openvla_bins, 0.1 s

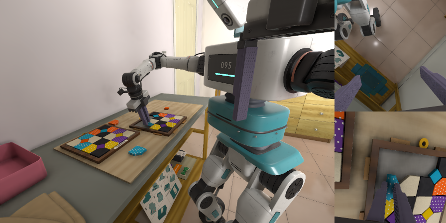R -114 55 826, 20 77 61, 42 -62 66, 14. L 157 24 205, 4 94 35, 38 31 -87, 128. Base. Camera 1180, -4 -94 -34

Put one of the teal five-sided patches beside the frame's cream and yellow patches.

128 129 128 116 126 134 25 128 128 128 128 128 128 255 128 128 128
